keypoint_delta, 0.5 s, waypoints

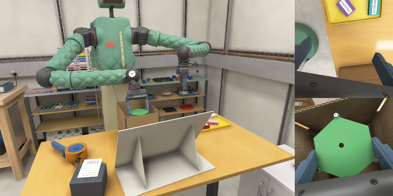R -59 380 970, 15 87 -48, -95 0 -31, 92. L 222 297 1195, 0 100 0, -4 0 -100, 109. Base. Camera 570, -1 30 95, 100 3 0

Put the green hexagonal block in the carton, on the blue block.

R499610501491500496509501502 L500500500500500500500501500 B500500500
